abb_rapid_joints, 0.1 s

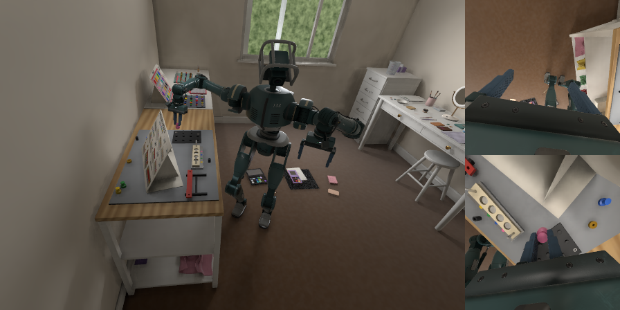R joints 76 109 -67 116 -83 87 3, 302 -504 187, 17 0 -98, 9 -100 1, 20. L joints 109 52 -81 83 100 -115 34, 478 327 318, 0 0 -100, 0 -100 0, 110. Torso joints 331. Base. Camera 1379 285 906, -76 -28 -59, -40 92 7
T_ROB_R: MoveAbsJ [76.5,109.4,-67.3,116.3,-82.9,86.9,3.2], vmax, fine, tool0;
T_ROB_R: g_MoveTo 19.7;
T_ROB_L: MoveAbsJ [109.1,52.3,-81.0,83.2,99.6,-115.1,34.0], vmax, fine, tool0;
T_ROB_L: g_MoveTo 110.0;
Set_torso [331.2];
Set_base [0.0,0.0,0.0];

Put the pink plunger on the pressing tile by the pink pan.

T_ROB_R: MoveAbsJ [75.6,107.0,-65.4,123.8,-82.3,86.9,9.3], vmax, fine, tool0;
T_ROB_R: g_MoveTo 14.9;
Set_base [0.0,0.1,0.0];
